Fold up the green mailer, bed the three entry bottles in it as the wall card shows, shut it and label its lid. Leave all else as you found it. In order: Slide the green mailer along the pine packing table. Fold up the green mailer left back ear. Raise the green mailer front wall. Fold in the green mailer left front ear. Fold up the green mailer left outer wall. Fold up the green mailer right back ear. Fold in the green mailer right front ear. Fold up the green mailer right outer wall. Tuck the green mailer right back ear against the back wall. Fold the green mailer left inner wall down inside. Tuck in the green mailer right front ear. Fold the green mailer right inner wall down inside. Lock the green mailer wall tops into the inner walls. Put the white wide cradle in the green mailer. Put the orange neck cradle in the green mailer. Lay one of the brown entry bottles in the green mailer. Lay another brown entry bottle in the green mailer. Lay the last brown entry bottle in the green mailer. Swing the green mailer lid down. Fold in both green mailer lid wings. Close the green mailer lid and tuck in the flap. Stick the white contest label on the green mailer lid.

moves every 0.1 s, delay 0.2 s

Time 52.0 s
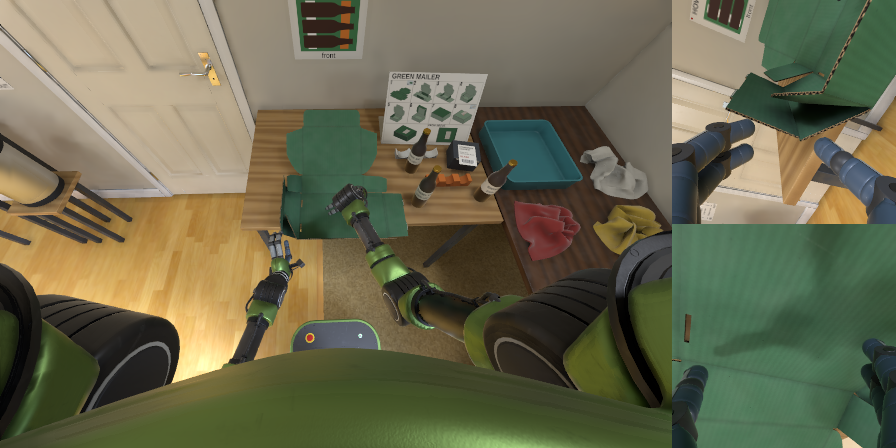C564 R512715381474591534416496446126t500425646i512573647m488574647e550650274 L455707336489513599529595491050t500534645i512467646m488467646e445647205

L508502496
hold
hold
L507501498
hold
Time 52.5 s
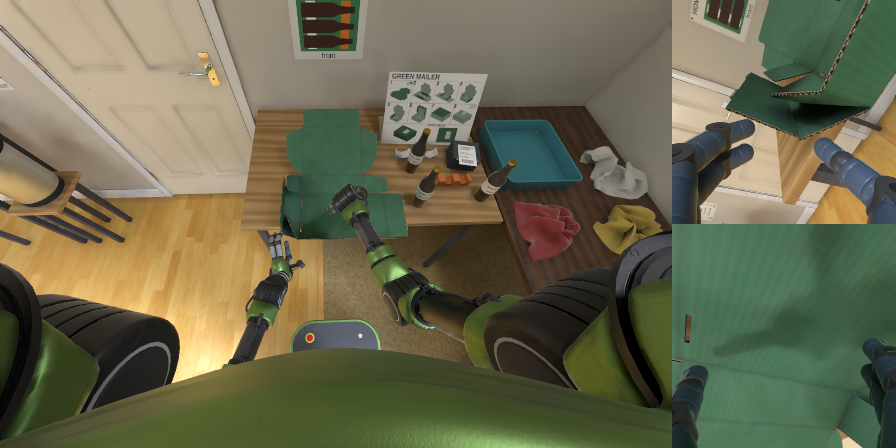C564 R512715381474591534416496446126t500425646i512573647m488574647e550650274 L455707335489513599529595491050t500534645i512467646m488467646e444647205

hold
R510496513499499500500 L511486499500508510500t500507500i500493500m500493500
R519492526498498500500 L516471501500515519500t500515500i500484500m500484500
R526488537497497500500 L521460504500521527500t500522500i500477500m500477500
R528488539497496500500 L524459507499522529500t500526500i500474500m500474500
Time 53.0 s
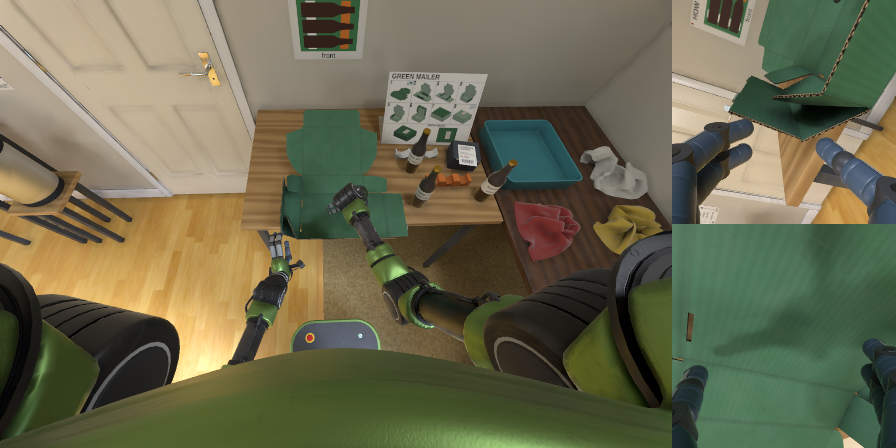C564 R515714384474591533416495446126t500425646i512573647m488574647e550649277 L456703336495512599520597489063t500541645i512461647m488461646e445646204

R528488538497496500500 L526462510499523529500t500527500i500473500m500473500
R528489536498496501500 L528466514499523528500t500518500m500482500
R528491534498495502500 L529473518499524528500t500509499
R528494531498495503500 L529479522499524528500m500498500
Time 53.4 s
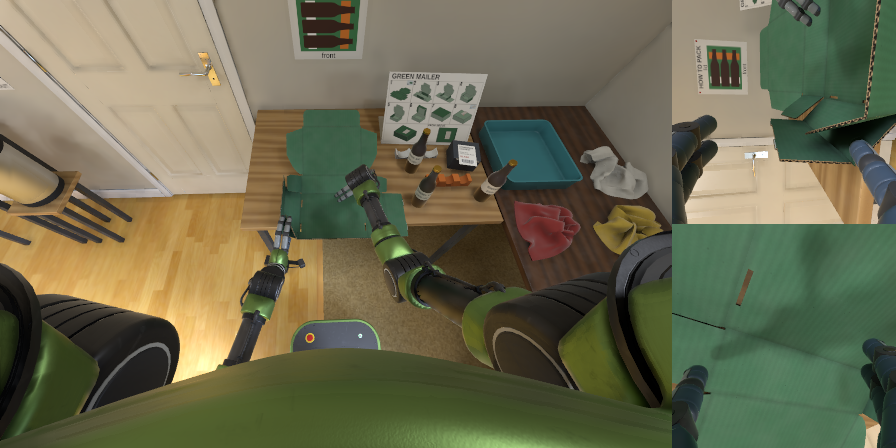C564 R524709398472592528419493442126t500425646i512573647m488574647e551644289 L465688339519516597480597488126t500574646i512427647m488427647e444646204

R528498529497495503500 L529487525498524528500t500501500
R526502526497495504500 L529495527497523528500
R524506522497495505500 L527504528496523528500
R521510518497495506500 L525511529495523529500
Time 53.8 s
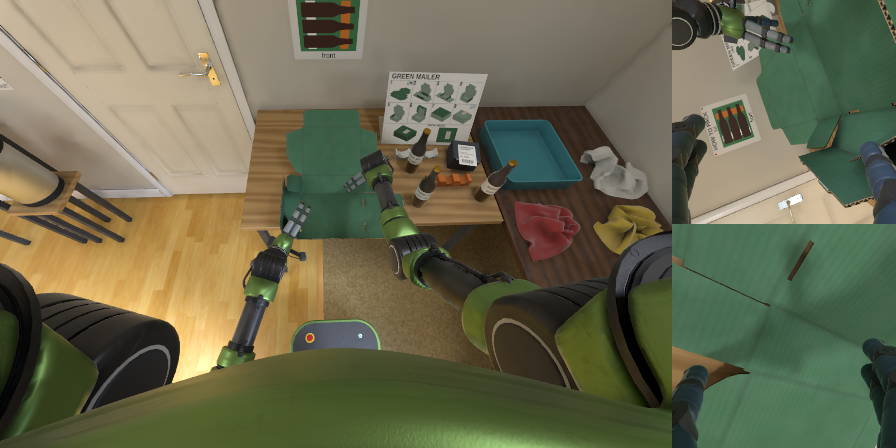C564 R532709407467592523423488438126t500425646i512573647m488574647e554638300 L473684347536525590451587495126t500575645i512426647m488426647e445650214

R519511513497495507500 L523518530493522529500
R516511509497495508500 L522522530493521529500
R514510504497495509500 L520527530492521529500
R512508500497495509500 L518530529492521530500
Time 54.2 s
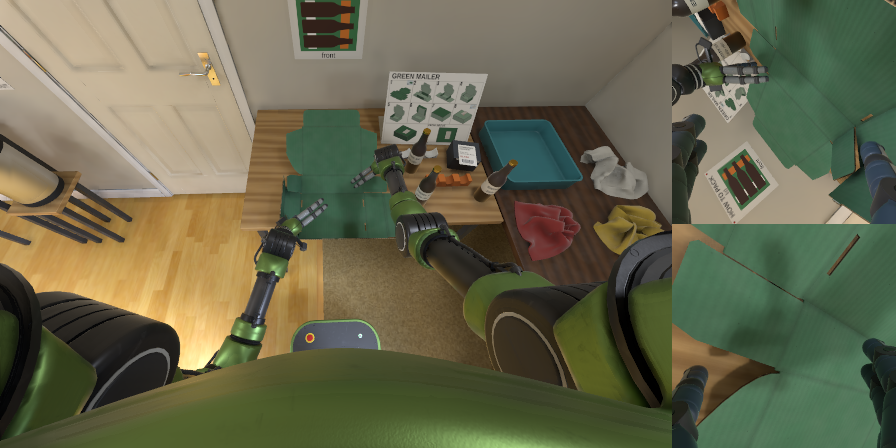C564 R538712412459590518428480434126t500425646i512573647m488574647e558631309 L480689356546545576426566506126t500575646i512426647m488426647e448654229

R512507496496495509500 L517532529491521530500
R510506492496496509500 L516532528491520530500
R509504489495496509500 L515533527491520529500
R508504486495496510500 L514533526490520529500
